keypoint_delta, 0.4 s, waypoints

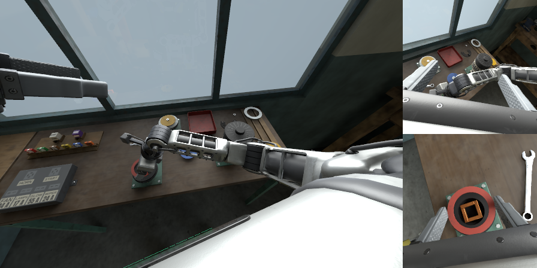R -232 486 225, -54 84 -2, -4 0 100, 83. L -186 113 195, 60 51 62, 77 -15 -62, 110. Base. Head -20 52. Camera 1344, 0 79 62, 100 0 0

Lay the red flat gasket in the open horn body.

R502512498500499504501499495 L500500500 B500500500
